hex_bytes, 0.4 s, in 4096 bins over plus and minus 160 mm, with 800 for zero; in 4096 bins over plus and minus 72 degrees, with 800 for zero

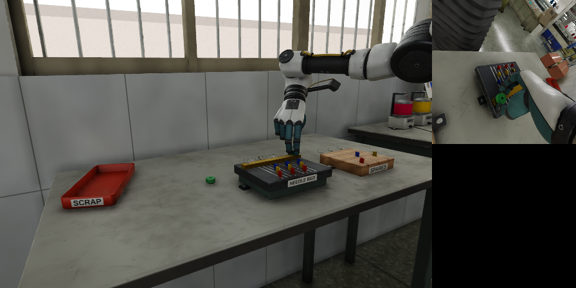R 214 192 717, 0 100 0, -44 0 -90, 28, tips 13 26 124, 24 69 125, 6 68 124, -10 43 56, -22 41 51. Base. Camera 267, -1 23 97, 100 4 0

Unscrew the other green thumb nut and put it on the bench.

8097F1803809806C8BB1F8077E880F80080080080080E80D8027E38377FA800826800800800
